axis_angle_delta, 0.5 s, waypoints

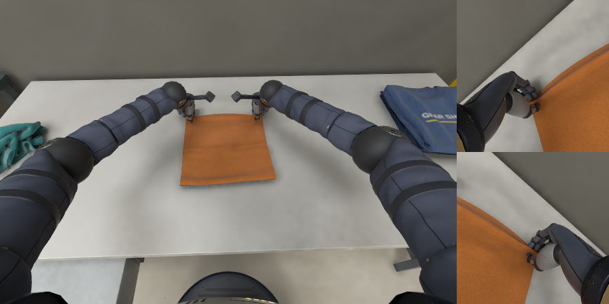R 727 -108 815, 1 0 -100, 100 3 1, 11, tips 16 37 122, 21 62 124, 4 64 124, -12 62 122, -27 64 109. L 718 143 817, 1 0 -100, -100 -3 -1, 13, tips 15 -33 125, 21 -59 126, 4 -61 125, -12 -59 122, -28 -61 109. Base. Head 0 54. Camera 121 0 1408, 59 0 -81, 0 -100 0

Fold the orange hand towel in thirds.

right position: -0.5 -0.1 -0.5; rotation: -0.38 0.92 -0.07 0.4; gripper: 0.5; thumb: 0.0 0.3 -0.1; index: 0.0 -0.3 0.0; middle: 0.0 -0.3 0.0; ring: 0.0 -0.2 0.0; little: 0.0 -0.3 0.0
left position: -0.5 0.1 -0.5; rotation: 0.58 0.60 0.55 0.2; gripper: 0.0; thumb: 0.0 -1.1 0.0; index: 0.0 1.0 0.0; middle: 0.0 1.0 -0.1; ring: 0.0 1.1 0.0; little: 0.1 1.1 0.0
base: 0.0 0.0 -0.1
head: 0.0 -0.1
